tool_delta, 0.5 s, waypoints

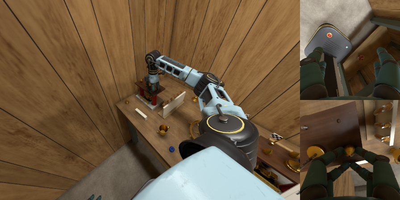R 17 440 537, 0 100 0, 50 0 -87, 22, tips 19 -19 131, 19 19 131, -19 7 128, -19 -8 128. L -253 664 -57, 21 92 33, 4 -34 94, 112, tips 19 66 131, 19 -66 131, -19 -66 131, -19 66 131. Base. Head -42 45. Camera 1373, 0 71 71, 100 0 0

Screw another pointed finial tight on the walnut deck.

R511518500500500364510t500496500i500505500m500516503r500485503 L500500501499500500500 B500500500
